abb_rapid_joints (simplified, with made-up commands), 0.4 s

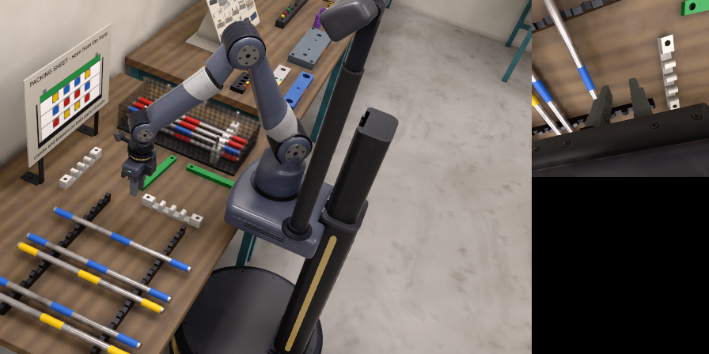R joints -38 38 95 -1 47 38, 400 260 960, 1 -1 -100, 0 -100 1, 27. Torso joints 573. Base. Camera -166 1386 2137, 14 -76 -64, -91 -35 21
MoveAbsJ [-37.6,37.9,94.7,-0.6,47.3,37.7], v10, fine, tool0;
g_MoveTo 26.7;
Set_torso [572.9];
Set_base [0.0,0.0,0.0];

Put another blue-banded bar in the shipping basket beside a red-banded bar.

MoveAbsJ [-45.8,43.1,85.1,-0.2,51.6,45.7], v300, fine, tool0;
Set_base [0.0,0.1,0.0];
